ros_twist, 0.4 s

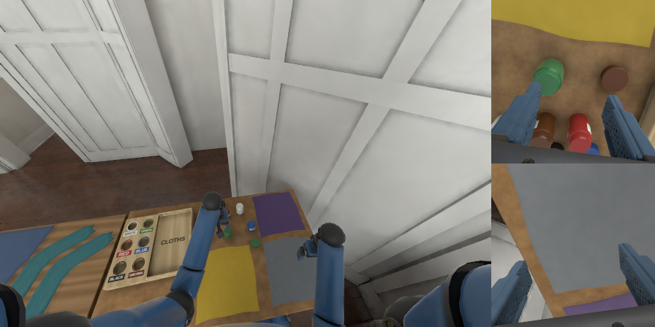R 335 -287 114, 0 0 -100, 0 100 0, 94. L 467 108 119, 0 0 -100, -11 99 0, 66. Base. Camera 132 -3 875, 71 -3 -70, -4 -100 0

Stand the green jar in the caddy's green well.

right_twist: {linear: {x: 0.000, y: 0.000, z: 0.000}, angular: {x: 0.00, y: 0.00, z: 0.00}}
right_gripper: {position: 0.094}
left_twist: {linear: {x: 0.017, y: -0.100, z: -0.006}, angular: {x: 0.01, y: -0.02, z: 0.03}}
left_gripper: {position: 0.066}
cmd_vel: {linear: {x: 0.000, y: 0.000}, angular: {z: 0.000}}
